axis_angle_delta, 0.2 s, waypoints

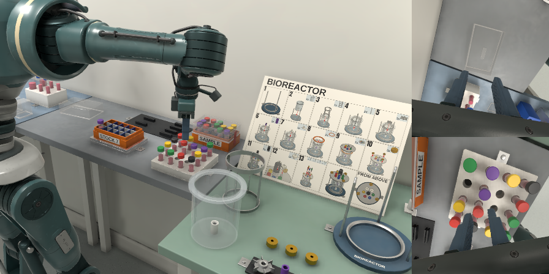R 362 -351 102, 0 2 -100, -86 -52 -1, 25. L 467 216 202, 0 0 -100, -99 -16 0, 40. Base. Camera -475 -871 578, 79 42 -44, 49 -87 5

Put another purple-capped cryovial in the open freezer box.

right position: 0.4 -3.0 -0.3; rotation: -0.31 -0.07 -0.95 1.6
left position: 0.0 0.0 0.0
base: 0.0 0.0 0.0
